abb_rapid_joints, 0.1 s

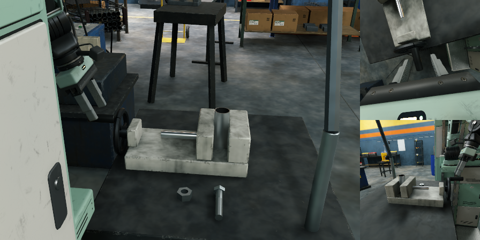R joints -1 11 13 129 -36 46 134, 590 -127 146, 10 -37 -92, -99 4 -12, 54. Torso joints 729. Camera -233 -413 525, 90 9 -43, 10 -99 1
MoveAbsJ [-0.5,11.0,12.8,129.1,-35.9,45.6,133.6], vmax, fine, tool0;
g_MoveTo 54.1;
Set_torso [728.7];

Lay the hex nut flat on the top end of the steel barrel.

MoveAbsJ [5.3,5.4,11.0,132.2,-27.7,42.1,125.2], vmax, fine, tool0;
